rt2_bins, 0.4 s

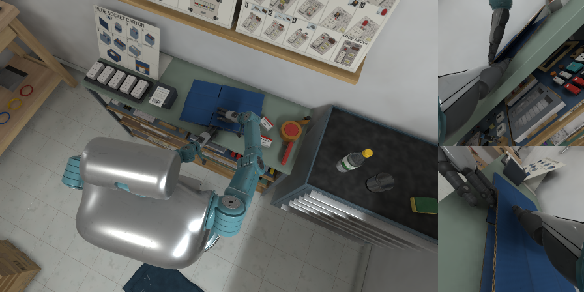R 561 -127 842, 4 6 -100, 46 88 7, 30, tips 56 104 74, 28 142 98, 4 154 101. L 432 -30 809, 27 -7 -96, -94 22 -27, 32, tips 55 -104 74, 27 -145 95, 4 -156 98. Base. Camera -14 -236 2072, 32 10 -94, 27 -96 -1

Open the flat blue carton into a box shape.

0 128 128 136 131 127 126 211 128 128 128 127 128 128 129 127 128 128 128 128 128 128 128 177 128 128 128 128 129 129 128 129 131 128 128 128
